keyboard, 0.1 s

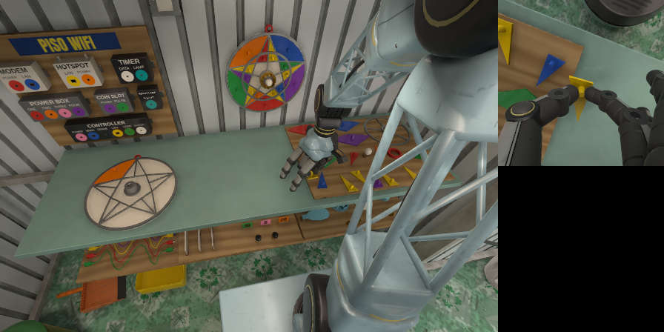R 219 615 524, 1 100 0, -89 0 -45, 6, tips 0 -15 175, 30 97 175, 0 14 177, -30 97 175. Base. Camera 723, 0 75 66, 100 0 0

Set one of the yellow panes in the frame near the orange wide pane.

> a24 w3 x6
